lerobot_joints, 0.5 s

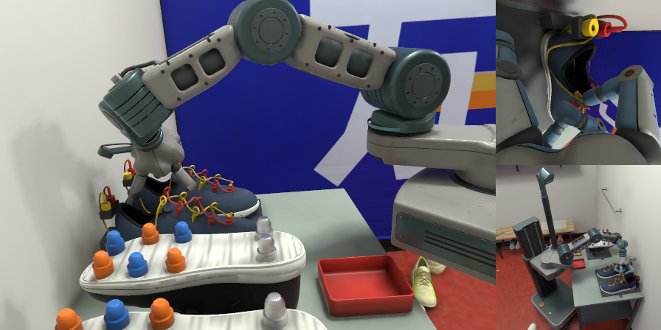R joints -26 -37 60 64 68 48 91, 607 325 122, 46 -48 -75, -4 -86 52, 82, tips 0 -124 137, 21 0 124, 0 -23 98, -21 0 124. Torso joints 573. Base. Camera -122 708 433, 72 -60 -34, -66 -75 -7
{"j1.pos": -25.6, "j2.pos": -36.5, "j3.pos": 60.1, "j4.pos": 64.0, "j5.pos": 68.2, "j6.pos": 47.6, "j7.pos": 90.8, "grip.pos": 51, "thumb_x.pos": 0.0, "thumb_y.pos": -124.0, "thumb_z.pos": 137.4, "index_x.pos": 21.1, "index_y.pos": 0.0, "index_z.pos": 124.4, "middle_x.pos": 0.0, "middle_y.pos": -23.4, "middle_z.pos": 98.2, "ring_x.pos": -20.5, "ring_y.pos": 0.0, "ring_z.pos": 124.5, "t1.pos": 572.6, "forward.pos": 0.0, "left.pos": 0.0, "turn_left.pos": 0.0}

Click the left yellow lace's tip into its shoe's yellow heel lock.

{"j1.pos": -25.3, "j2.pos": -36.4, "j3.pos": 62.1, "j4.pos": 63.3, "j5.pos": 66.9, "j6.pos": 47.1, "j7.pos": 92.5, "grip.pos": 51, "thumb_x.pos": 0.0, "thumb_y.pos": -126.2, "thumb_z.pos": 135.2, "index_x.pos": 21.2, "index_y.pos": 0.0, "index_z.pos": 124.3, "middle_x.pos": 0.0, "middle_y.pos": -22.8, "middle_z.pos": 98.9, "ring_x.pos": -20.2, "ring_y.pos": 0.0, "ring_z.pos": 124.7, "t1.pos": 572.6, "forward.pos": 0.1, "left.pos": 0.0, "turn_left.pos": 0.0}
